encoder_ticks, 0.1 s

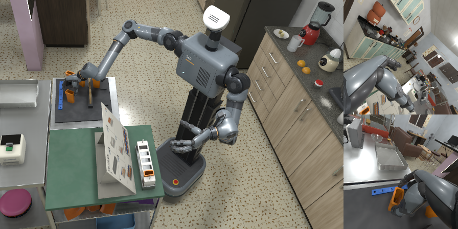R joints 13 80 -44 92 31 -55 122, 540 -578 976, 25 7 -96, 23 -97 -1, 36, tips 17 9 124, 27 80 125, 6 44 75, -13 40 66. L joints 15 20 18 135 54 -76 81, 556 217 1363, 34 -93 -16, -92 -36 14, 96, tips 17 13 122, 29 -106 123, 6 -107 125, -18 -107 121. Torso joints 822. Base. Camera 1258 572 2351, -58 -33 -75, -65 74 17
2196,2953,1546,3094,2397,1417,3439,36,17,9,124,27,80,125,6,44,75,-13,40,66,2222,2274,2251,3586,2661,1179,2966,96,17,13,122,29,-106,123,6,-107,125,-18,-107,121,822,0,0,2048

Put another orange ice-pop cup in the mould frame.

2196,2953,1546,3094,2397,1417,3439,32,17,11,124,26,75,125,6,44,75,-13,40,66,2222,2274,2251,3586,2661,1179,2966,96,17,13,122,29,-106,124,6,-107,125,-18,-107,121,822,0,0,2048
